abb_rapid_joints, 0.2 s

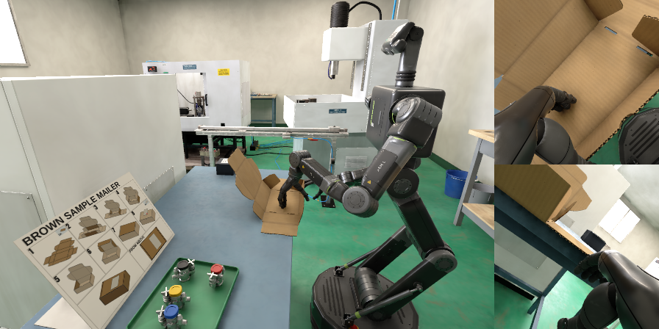R joints -35 -4 6 102 -45 10 42, 302 -221 746, 60 0 -80, 80 0 60, 73, tips 15 3 124, 21 91 126, 4 91 126, -12 91 122, -27 92 108. L joints 27 18 -45 101 28 -95 36, 375 66 840, -41 3 -91, -88 22 41, 96, tips 16 9 123, 21 -106 124, 4 -103 125, -13 -107 122, -28 -104 102. Torso joints 377. Base. Camera 385 1133 1409, 18 -92 -34, -98 -19 -2
T_ROB_R: MoveAbsJ [-35.0,-4.4,6.1,101.6,-44.5,9.9,42.1], vmax, fine, tool0;
T_ROB_R: g_MoveTo 72.6;
T_ROB_R: Set_thumb [14.6,3.1,124.3];
T_ROB_R: Set_index [21.5,90.6,125.6];
T_ROB_R: Set_middle [3.5,90.7,125.6];
T_ROB_R: Set_ring [-12.3,91.2,122.0];
T_ROB_R: Set_little [-27.2,91.9,108.2];
T_ROB_L: MoveAbsJ [27.4,18.0,-44.6,101.3,28.4,-94.9,35.7], vmax, fine, tool0;
T_ROB_L: g_MoveTo 96.0;
T_ROB_L: Set_thumb [15.7,8.6,122.6];
T_ROB_L: Set_index [21.2,-105.7,124.2];
T_ROB_L: Set_middle [4.2,-103.2,124.6];
T_ROB_L: Set_ring [-12.9,-106.6,121.5];
T_ROB_L: Set_little [-28.0,-104.4,102.0];
Set_torso [377.3];
Set_base [0.0,0.0,0.0];

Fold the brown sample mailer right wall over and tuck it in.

T_ROB_R: MoveAbsJ [-34.9,-2.6,4.4,101.0,-31.9,8.9,30.7], vmax, fine, tool0;
T_ROB_R: g_MoveTo 75.0;
T_ROB_R: Set_thumb [14.6,1.5,124.3];
T_ROB_R: Set_index [21.4,91.6,125.5];
T_ROB_R: Set_middle [3.6,91.8,125.6];
T_ROB_R: Set_ring [-12.2,92.3,121.9];
T_ROB_R: Set_little [-27.7,93.7,107.6];
T_ROB_L: MoveAbsJ [27.3,17.6,-44.6,98.5,29.9,-94.8,34.7], vmax, fine, tool0;
T_ROB_L: Set_thumb [15.3,7.5,122.9];
T_ROB_L: Set_index [21.1,-105.9,124.2];
T_ROB_L: Set_middle [5.2,-128.7,119.3];
T_ROB_L: Set_ring [-12.8,-107.3,121.9];
T_ROB_L: Set_little [-28.0,-104.5,102.0];
Set_base [0.1,0.1,0.0];
